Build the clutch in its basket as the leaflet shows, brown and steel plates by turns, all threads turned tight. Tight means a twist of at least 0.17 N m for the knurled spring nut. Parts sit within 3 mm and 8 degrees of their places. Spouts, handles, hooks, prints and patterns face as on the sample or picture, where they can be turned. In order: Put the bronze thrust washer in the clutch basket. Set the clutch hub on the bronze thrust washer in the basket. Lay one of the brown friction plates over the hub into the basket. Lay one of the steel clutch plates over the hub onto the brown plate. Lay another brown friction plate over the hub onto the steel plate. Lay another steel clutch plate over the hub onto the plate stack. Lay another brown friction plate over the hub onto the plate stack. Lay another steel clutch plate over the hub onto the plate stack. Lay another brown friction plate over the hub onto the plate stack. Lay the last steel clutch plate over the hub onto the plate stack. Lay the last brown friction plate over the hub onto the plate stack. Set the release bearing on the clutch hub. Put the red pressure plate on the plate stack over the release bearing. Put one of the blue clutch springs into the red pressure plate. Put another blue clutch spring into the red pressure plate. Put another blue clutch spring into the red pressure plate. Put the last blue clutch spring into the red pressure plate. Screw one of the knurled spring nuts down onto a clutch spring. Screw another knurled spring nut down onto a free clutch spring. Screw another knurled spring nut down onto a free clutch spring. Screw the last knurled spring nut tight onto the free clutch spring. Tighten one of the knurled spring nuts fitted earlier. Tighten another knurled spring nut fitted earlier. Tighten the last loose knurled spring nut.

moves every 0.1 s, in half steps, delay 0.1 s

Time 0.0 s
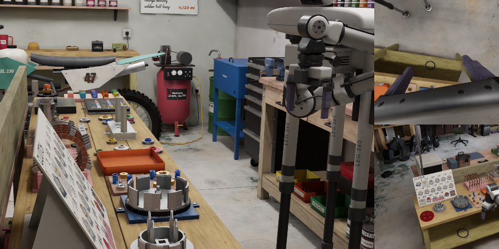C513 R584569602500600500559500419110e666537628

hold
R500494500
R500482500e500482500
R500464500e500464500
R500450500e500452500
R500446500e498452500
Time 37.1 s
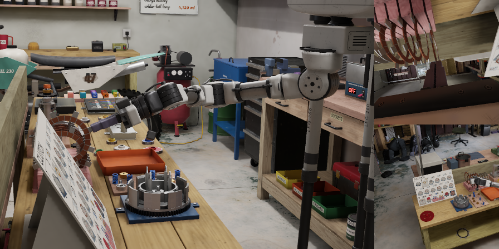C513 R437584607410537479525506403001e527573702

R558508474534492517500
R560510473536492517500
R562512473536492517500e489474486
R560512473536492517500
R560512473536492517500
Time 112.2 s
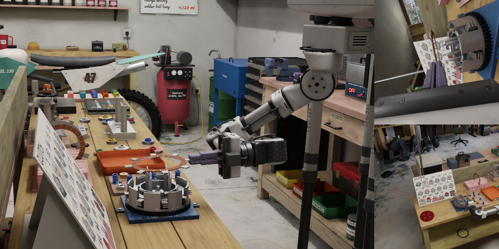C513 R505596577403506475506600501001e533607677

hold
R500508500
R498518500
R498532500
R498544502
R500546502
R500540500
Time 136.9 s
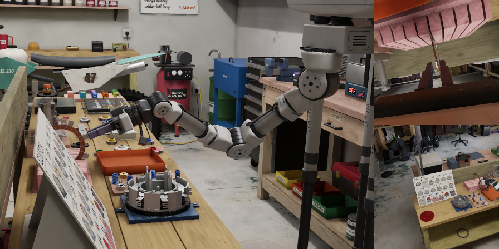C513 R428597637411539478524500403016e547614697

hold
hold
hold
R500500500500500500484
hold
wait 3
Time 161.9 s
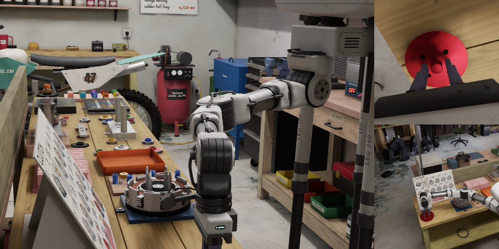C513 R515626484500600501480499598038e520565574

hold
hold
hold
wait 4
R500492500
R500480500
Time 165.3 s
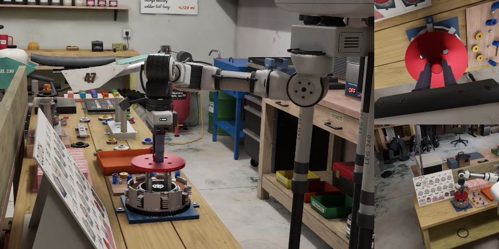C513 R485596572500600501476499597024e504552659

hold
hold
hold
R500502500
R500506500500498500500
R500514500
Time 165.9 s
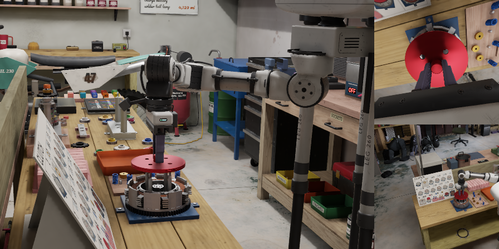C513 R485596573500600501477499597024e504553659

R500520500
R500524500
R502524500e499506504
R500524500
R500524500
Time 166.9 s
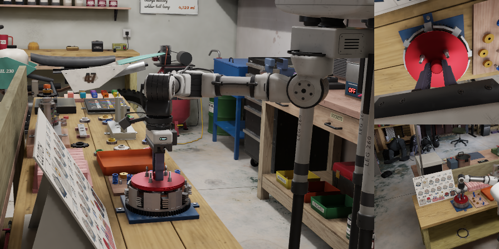C513 R485608573500600501476499597024e504559660

R500510500
R500504500
hold
hold
R500500500498500500510
hold
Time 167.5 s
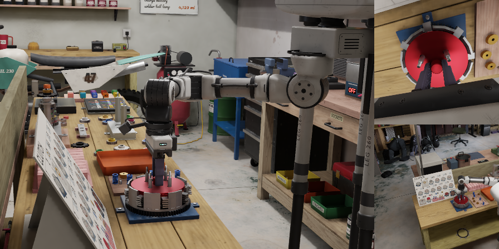C513 R485611573500600501476499597024e504561660

hold
hold
hold
hold
R502492500
R502480500
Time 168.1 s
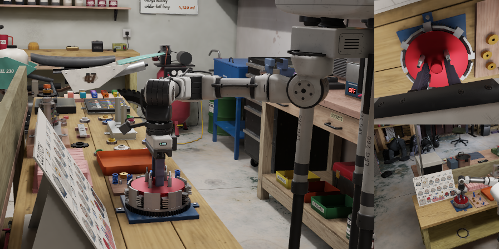C513 R485611573500600500476500597034e505561661

R500456500e499472496
R498436502e497460496
R493434514500502500500
R484452530502502498497
R468478553
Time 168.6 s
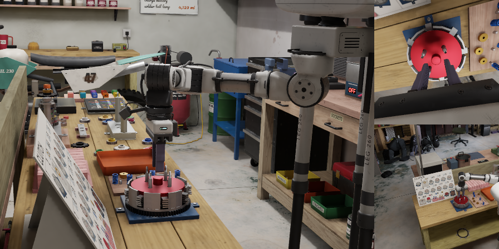C513 R484600573500600500476500597034e504555661

R460510574500502500500
R454530585e530516565
R451536588e531516561
R451536588e529514553
R453538587500502500500e531520551
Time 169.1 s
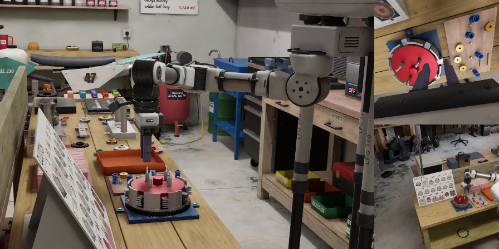C513 R474601591500600500477500597031e510556673

R452536585e527518541
R456534576e526514538
R469540557
R479540537502502500500
R489534517
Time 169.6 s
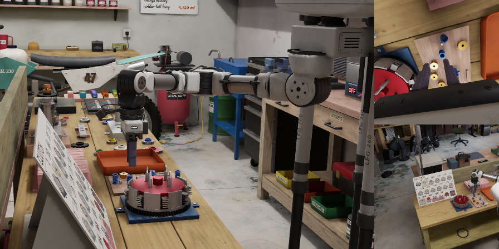C513 R464611611501600500478500598031e517561684

R497522505
R500510500
hold
hold
hold
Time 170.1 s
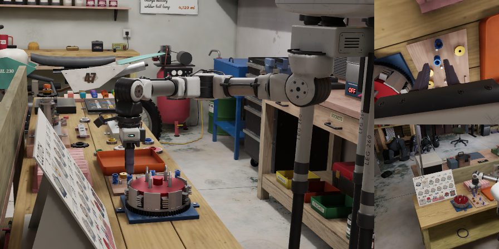C513 R462616613501600501479500598031e517563684

hold
R500504502
R500510502
R500518502498500502500
R500522502
R500524502
R500522498
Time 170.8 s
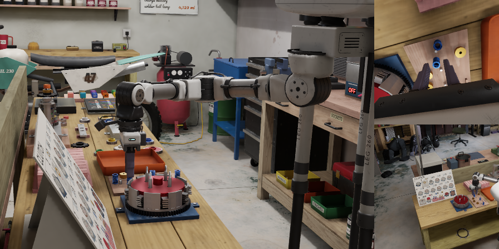C513 R462620613500600500479500598031e518565685

R500516498
R500510500
hold
hold
R500500500500500500469
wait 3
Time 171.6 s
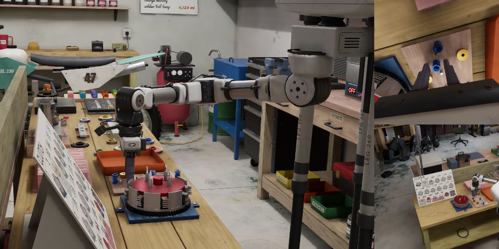C513 R462623613500600500479500598031e518567685

hold
hold
hold
hold
R500492500
R500480500
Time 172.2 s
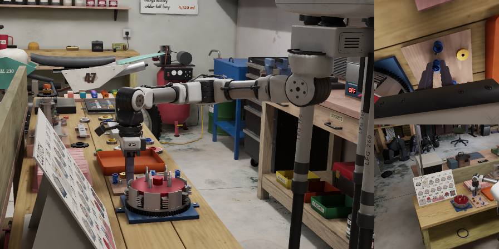C513 R462623613500600500479500598016e518567685

R502452498
R503430495e494458499
R508418480500498500500
R514420460
R526436429
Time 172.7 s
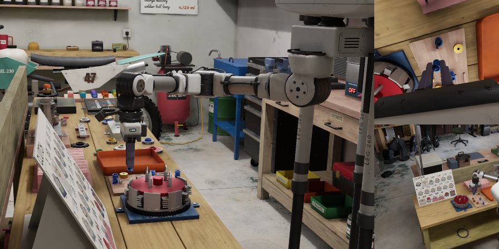C513 R463610612500600500479500598016e517560684

R534452407
R538462396502498498500e460474437
R538464394
R540464394
R540466394e467478421
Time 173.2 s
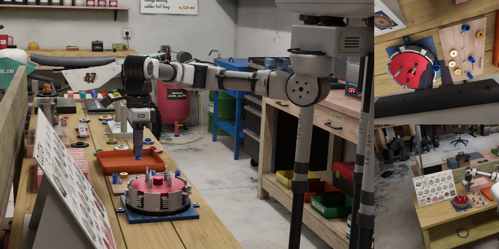C513 R471597590500600501477499597016e508553670

R537470401e472478422
R531478412e480480431
R522500438498498500500
R513522465
R503522485
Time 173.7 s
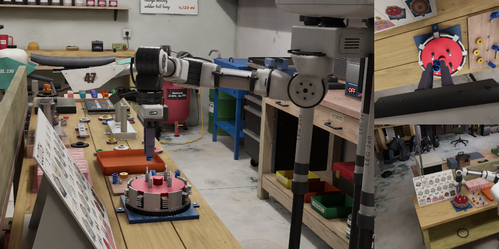C513 R480592567500600501477499597016e502549653

R502520498
R500512502
hold
hold
hold
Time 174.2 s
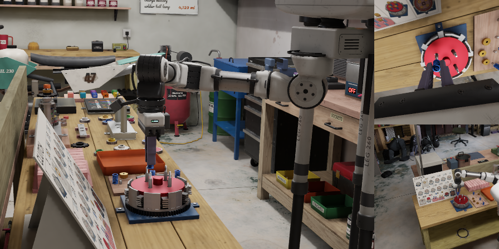C513 R480596565500600500476500597016e502552652

hold
R500504500
R500508500
R500516500
R500522500
R500526500
R500528500
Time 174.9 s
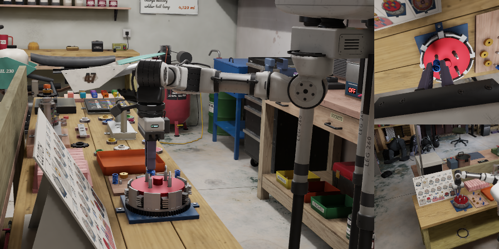C513 R480599565500600500476500597016e502553652

R500528500
R500528500
R500526500
R500524500
R500520500
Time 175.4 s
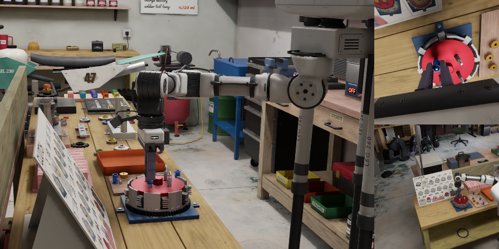C513 R480606565500600500476500597016e502557652

R500514500
hold
hold
R500500500500500500510
hold
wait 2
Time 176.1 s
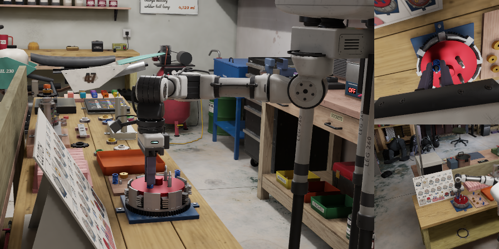C513 R480608565500600500476500597016e502559653

hold
hold
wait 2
R500492500e500490500
R500480500500502500500e498480498
R500456502500510500500
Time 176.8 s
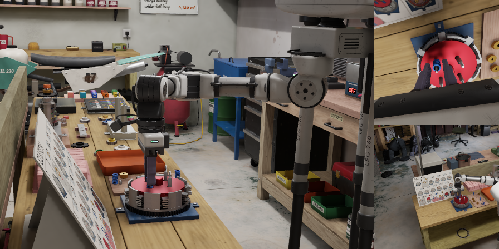C513 R480607565500600500477500597026e502559653

R500440508500518500504
R498440529500526500500
R499466555502528500500
R497494584500526500500e523500571
R496514601500524500500e532510587
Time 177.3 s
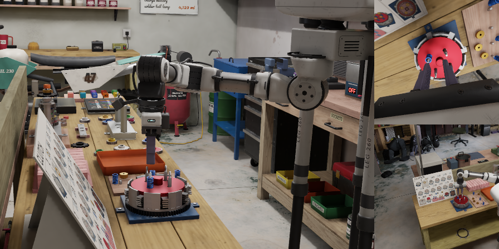C513 R480596573500600501495499600030e503553657

R496524609500524500500e542512597
R498528609500524498500
R495524607500522498500
R495524607500522500500
R495526607502524500500e556514574
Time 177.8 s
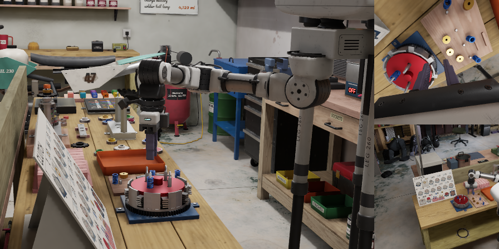C513 R479602600500600500515500599030e514557680

R497526605502524500500e560510572
R496528593500524500500
R497534574500522500500
R497538546500522500500
R498544521502520500500
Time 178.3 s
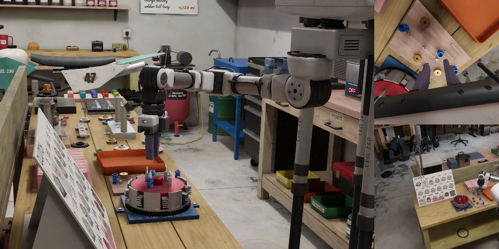C513 R478609623500600500535500594030e528562696

R499536506500516500500
R500524500500512500500
R500512500
hold
R500500500
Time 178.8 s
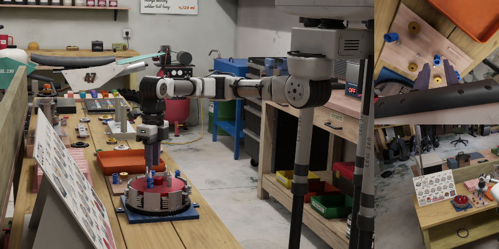C513 R478616624500600500545500589030e530566698

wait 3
R500504500
R500512502
R500518502502500500500
R500522502e502502500
R500524500
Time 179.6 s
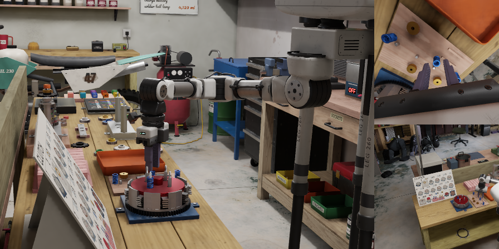C513 R478618624500600500545500589030e530567698

R500522500
R500516500
R500508500
R500504500
hold
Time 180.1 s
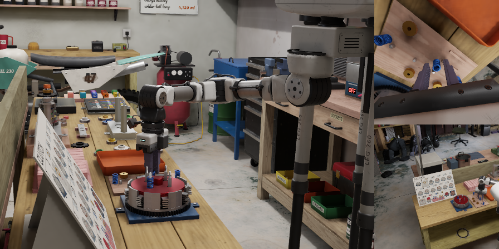C513 R478622624501600501545499589030e531568698

hold
R500500500500500500470
hold
hold
hold
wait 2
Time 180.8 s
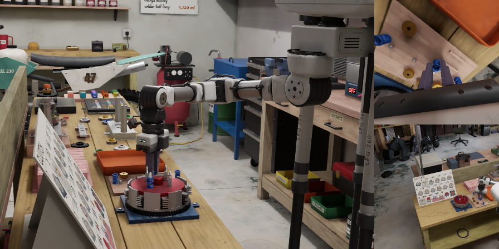C513 R478623624501600501545499589017e531569698

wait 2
R500494500
R500482500500498500500
R500460500500490500500
R500438498500482500500
R499424486500476500500
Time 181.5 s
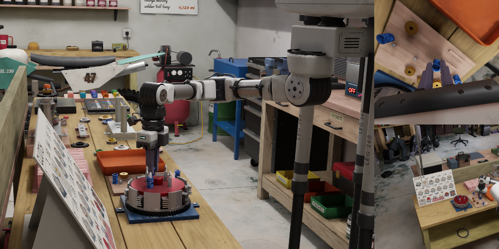C513 R478619624500600501543499590016e530567698

R500422469500472500500e476454484
R501436443500470500500e460460465
R500454418500472498500e449470449
R498466402500474498500e439478431
R497470396500474500500e440476427
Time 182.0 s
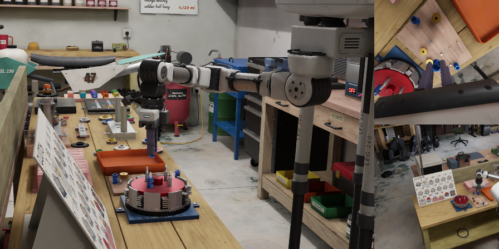C513 R478602614501600501521499598016e523558691

R499472396498474500500
R498470398498474500500
R498474400498474500500
R499478406500474500500e461482420
R499490427500474500500e473484438
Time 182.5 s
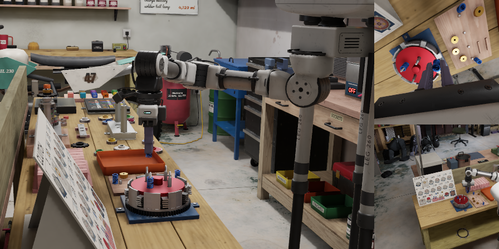C513 R477595588501600500498500600016e509553671

R499502453498472502500
R498512478498478500500
R501514494500484500500
R500508500500492500500
hold
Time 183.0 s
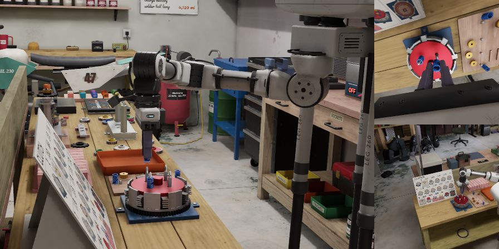C513 R477595577501600500477500597016e505552662

hold
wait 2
R500504500
R500508500
R500516500
R500522502
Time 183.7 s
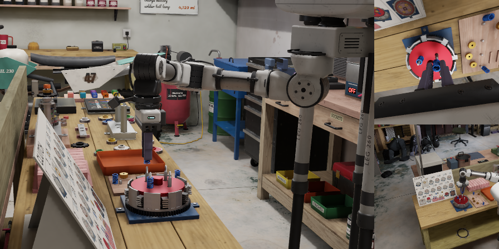C513 R477596577500600500476500597016e505553662

R500528502
R500528500
R500528500
R500528500
R500528500
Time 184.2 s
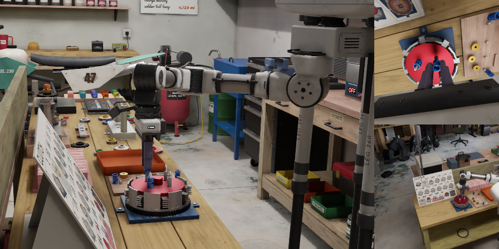C513 R477603577500600500476500597016e505556662

R500524500
R500518500e500502498
R500512500
R500506500
hold
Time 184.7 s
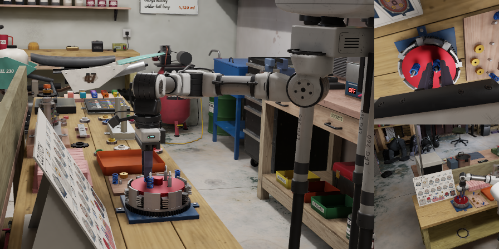C513 R477608577500600500476500597016e505559663

hold
R500502500500500500510
hold
hold
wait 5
R500490500
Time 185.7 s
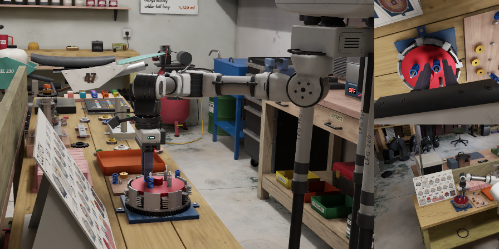C513 R477608577500600500476500597026e505559663

R500478500500496500500
R500456502500488500500
R504440507500482500504
R512446528500478500500
R521468551502478500500e519482545
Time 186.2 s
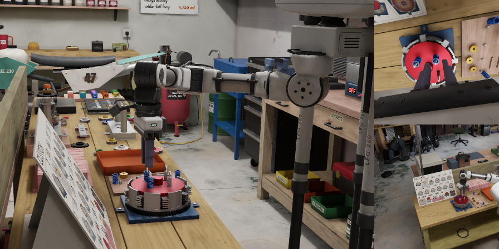C513 R478599578500600500468500595026e505555663

R528498576500480500500e533500571
R533520591500482500500
R538534598500484500500
R538534598500486500500e564524591
R538534598502486498500
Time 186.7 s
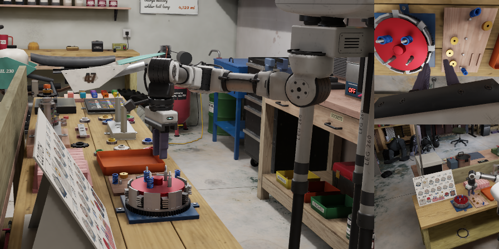C513 R486601599500600500452500588030e514557681

R537532599502486498500
R536534597500484500500
R535536589500482500500
R528538568500480500500
R517540543502478498500e543514530
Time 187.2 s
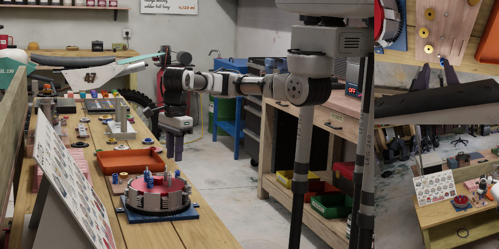C513 R495610623500600500440500580030e534564701

R508532521502480500500
R502522508500484500500
R500510502500492500500
R498504500
hold
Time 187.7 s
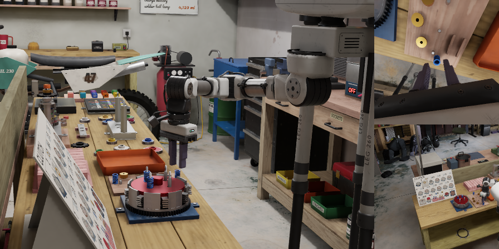C513 R496616627500600500430500572030e541567705

hold
hold
R500506500
R500512500
R500518502
R500522502
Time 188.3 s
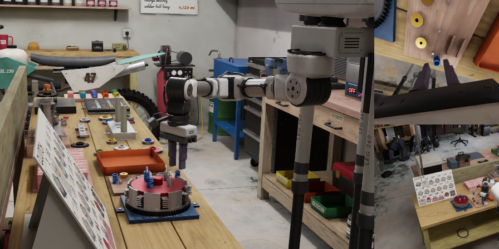C513 R496617627500600500431500572030e540567705

R500524500
R500522500
R500516500
R500510500
hold
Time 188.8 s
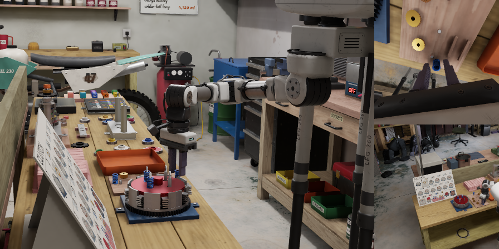C513 R496622627501600500431500572030e541570705

hold
R500500500500500500470
hold
hold
hold
hold
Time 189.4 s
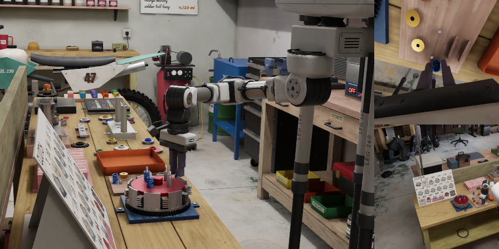C513 R496623627500600500431500572017e541570705

hold
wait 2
R500492500
R500482500500502500500
R500460500500508500500
R502440498500516500500
